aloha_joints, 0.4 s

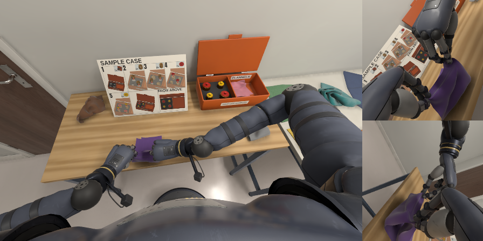R joints 67 31 -119 122 -17 -28 46, 332 63 947, 43 34 -84, -19 94 29, 0, tips 14 38 125, 25 46 124, 6 47 126, -10 43 56, -22 42 50. L joints -2 65 -58 140 -27 -49 59, 331 166 949, 37 0 -93, -78 55 -31, 0, tips 15 -39 124, 24 -52 126, 7 -53 125, -10 -40 65, -22 -39 59. Torso joints 829. Base. Head -8 58. Camera 119 -9 1526, 52 -7 -85, -14 -99 0
[-0.034, 1.132, -1.018, 2.447, -0.471, -0.855, 1.027, 0.00, 0.015, -0.039, 0.124, 0.024, -0.052, 0.126, 0.007, -0.053, 0.125, -0.010, -0.040, 0.065, -0.022, -0.039, 0.059, 1.177, 0.550, -2.083, 2.135, -0.292, -0.485, 0.803, 0.00, 0.014, 0.038, 0.125, 0.025, 0.046, 0.124, 0.006, 0.047, 0.126, -0.010, 0.043, 0.056, -0.022, 0.042, 0.050, 0.829, 0.000, 0.000, 0.000, -0.139, 1.013]

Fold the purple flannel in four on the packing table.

[-0.034, 1.132, -1.019, 2.447, -0.471, -0.855, 1.027, 0.00, 0.015, -0.040, 0.124, 0.024, -0.050, 0.125, 0.007, -0.053, 0.125, -0.010, -0.040, 0.064, -0.022, -0.039, 0.059, 1.177, 0.550, -2.083, 2.135, -0.292, -0.485, 0.803, 0.00, 0.017, 0.062, 0.115, 0.020, 0.037, 0.121, 0.005, 0.036, 0.119, -0.010, 0.043, 0.056, -0.021, 0.041, 0.051, 0.829, 0.000, 0.000, 0.000, -0.139, 1.012]
